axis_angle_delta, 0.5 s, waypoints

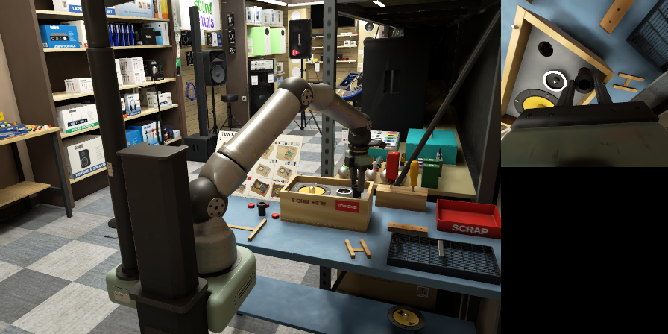R 623 -277 159, 0 0 -100, -76 -65 0, 37. Base. Camera -688 -463 655, 86 40 -31, 40 -91 -4

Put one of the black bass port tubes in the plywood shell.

position: 0.1 0.0 -1.4; gripper: 2.7
base: 0.0 0.0 0.1
